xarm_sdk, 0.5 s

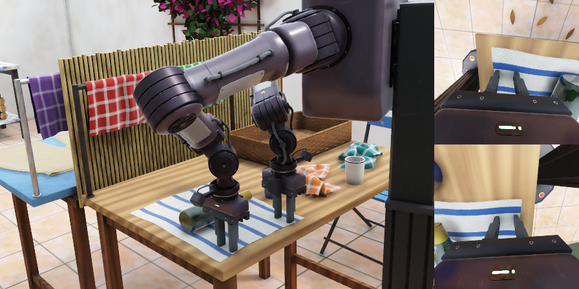R 206 28 13, 0 0 -100, -95 31 0, 30. L 272 220 14, 0 0 -100, 95 -31 0, 30. Camera -248 1131 583, 48 -83 -29, -87 -49 -5
right.set_servo_cartesian([205.8, 27.5, 13.5, 179.9, -0.1, -107.9])
right.set_gripper_position(233)
left.set_servo_cartesian([271.9, 220.2, 13.5, 180.0, -0.1, 71.9])
left.set_gripper_position(234)

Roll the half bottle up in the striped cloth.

right.set_servo_cartesian([205.9, 27.2, 11.1, 180.0, -0.2, -107.9])
right.set_gripper_position(194)
left.set_servo_cartesian([271.4, 220.9, 12.8, 180.0, 0.0, 72.0])
left.set_gripper_position(196)
